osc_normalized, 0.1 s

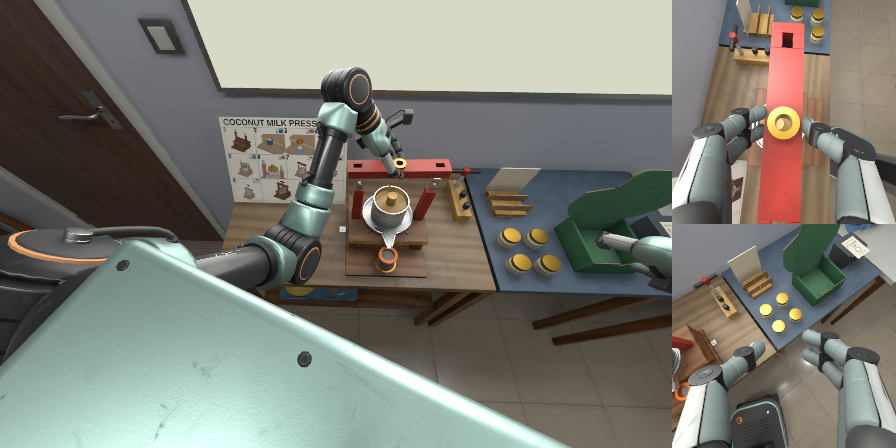R 502 -361 381, 58 -14 -80, -21 -98 2, 41, tips 0 -30 146, 12 28 147, -12 28 146. L 588 73 333, 24 -51 -83, -91 -41 0, 34, tips 0 25 145, 12 -26 147, -12 -26 146. Base. Camera 118 26 798, 48 21 -85, 41 -91 0

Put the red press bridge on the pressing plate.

[0.000, 0.000, 0.000, 0.000, 0.000, 0.000, 0.34, 0.000, 0.000, 0.000, 0.000, 0.000, 0.000, 0.000, 0.000, 0.000, 0.024, -0.010, -0.033, -0.002, 0.002, -0.009, 0.70, 0.000, 0.000, 0.000, 0.000, 0.000, 0.000, 0.000, 0.000, 0.000, 0.000, 0.000, 0.000]
